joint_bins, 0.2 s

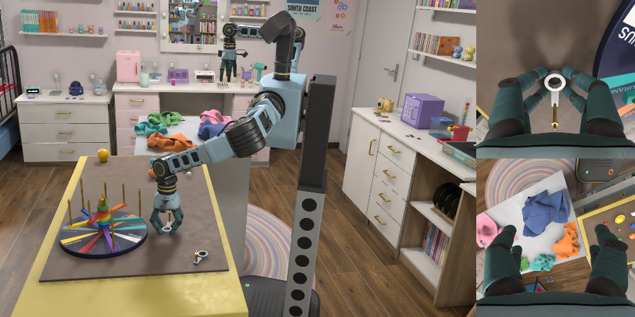R joints 15 130 -8 102 -50 91 94, 354 -442 371, 0 0 -100, 0 100 0, 112, tips 19 -66 131, 19 66 131, -19 66 131, -19 -66 131. L joints 48 95 -78 114 -100 61 34, 331 443 23, 1 0 -100, 98 20 1, 19, tips 19 17 131, 19 -19 131, -19 -18 131, -19 19 132. Torso joints 723. Base. Camera -134 1639 766, 18 -92 -36, -98 -22 5

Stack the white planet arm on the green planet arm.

128 128 128 128 128 128 128 255 128 128 128 128 128 128 128 128 128 128 128 128 128 128 128 128 128 128 128 23 128 124 128 128 131 129 128 131 128 128 126 128 128 128 128 128
